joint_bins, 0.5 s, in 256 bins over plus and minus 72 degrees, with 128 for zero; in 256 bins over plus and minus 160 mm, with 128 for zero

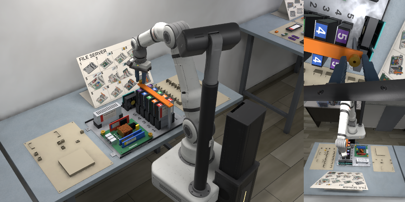R joints 15 22 102 0 56 -118, 557 -130 179, 0 0 -100, 97 24 0, 28. Torso joints 508. Base. Camera -610 945 1208, 57 -57 -59, -71 -70 -1

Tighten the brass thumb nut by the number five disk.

128 128 128 128 127 85 40 128 128 128 128
